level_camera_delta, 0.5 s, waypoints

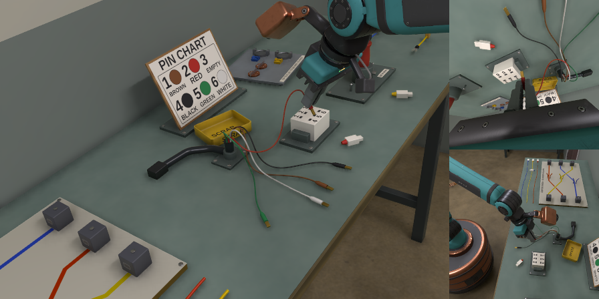R 118 462 834, -31 88 36, -76 0 -65, 6. Camera 589, -6 56 83, 99 10 0

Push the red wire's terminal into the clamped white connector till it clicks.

R507513558531479531494
